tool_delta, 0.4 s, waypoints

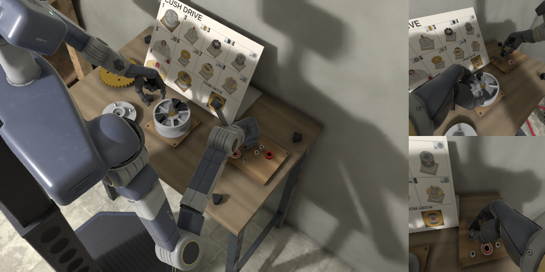R 102 1134 794, -21 85 49, 92 -1 40, 12, tips 15 28 124, 15 66 125, 6 44 64, -10 40 58, -21 40 52. L -163 1083 873, 28 85 -45, -84 -1 -54, 21, tips 15 -22 124, 15 -72 125, 6 -44 73, -10 -39 63, -22 -40 57. Base. Camera 1226, 0 83 56, 100 0 0

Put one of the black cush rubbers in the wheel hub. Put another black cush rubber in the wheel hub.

R541418484519500473488t501512497i501488497m500501498r499500499l500501499 L411484504486500522499t500499500i500501500m500500501r500499503l501501503 B500500500
